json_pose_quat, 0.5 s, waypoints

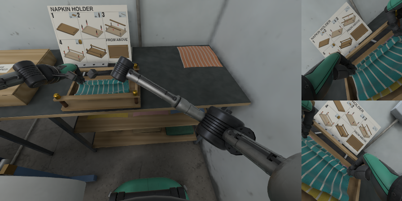R 600 93 64, 23 3 -97, 96 13 23, 0, tips 16 44 125, 24 49 125, 8 50 126, -10 43 56, -22 42 51. L 591 297 62, 22 -3 -97, -97 11 -23, 0, tips 14 -46 125, 24 -53 126, 5 -54 126, -10 -43 56, -22 -42 51. Base. Head -4 44. Camera 143 -6 470, 61 -5 -79, -7 -100 1
{"right": {"position": [0.600, 0.093, 0.064], "rotation": [0.078, 0.653, 0.748, 0.088], "gripper": 0.000, "thumb": [0.016, 0.044, 0.125], "index": [0.024, 0.049, 0.125], "middle": [0.008, 0.050, 0.126], "ring": [-0.010, 0.043, 0.056], "little": [-0.022, 0.042, 0.051]}, "left": {"position": [0.591, 0.297, 0.062], "rotation": [0.073, -0.662, 0.741, -0.087], "gripper": 0.000, "thumb": [0.014, -0.046, 0.125], "index": [0.024, -0.053, 0.126], "middle": [0.005, -0.054, 0.126], "ring": [-0.010, -0.043, 0.056], "little": [-0.022, -0.042, 0.051]}, "base": [0.000, 0.000, 0.000], "head": [-0.070, 0.768]}

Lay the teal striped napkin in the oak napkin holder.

{"right": {"position": [0.606, 0.093, 0.062], "rotation": [0.077, 0.650, 0.751, 0.088], "thumb": [0.018, 0.069, 0.115], "index": [0.021, 0.040, 0.121], "middle": [0.005, 0.039, 0.120], "little": [-0.021, 0.042, 0.051]}, "left": {"position": [0.597, 0.298, 0.059], "rotation": [0.073, -0.665, 0.738, -0.087], "thumb": [0.017, -0.070, 0.115], "index": [0.020, -0.040, 0.121], "middle": [0.005, -0.042, 0.119]}}
